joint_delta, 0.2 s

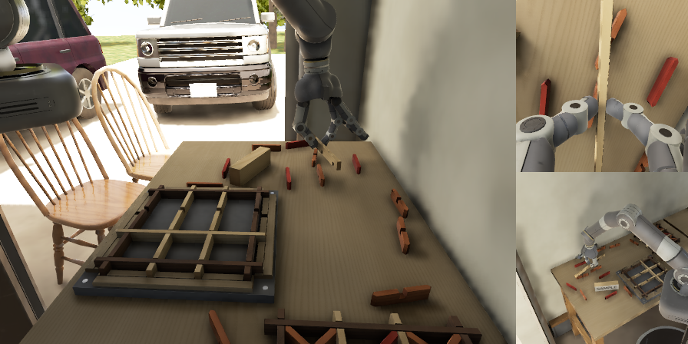R joints 11 51 -9 86 -3 45 -8, 680 -194 96, 8 -5 -100, 89 -44 9, 6, tips 0 -16 176, 30 110 168, 0 13 178, -30 111 168. Torso joints 880. Base. Camera 92 -755 396, 51 74 -44, 82 -58 -3

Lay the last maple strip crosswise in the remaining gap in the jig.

R557439546620491430384494t500504499i500505496m500492497r500505496 B500500500
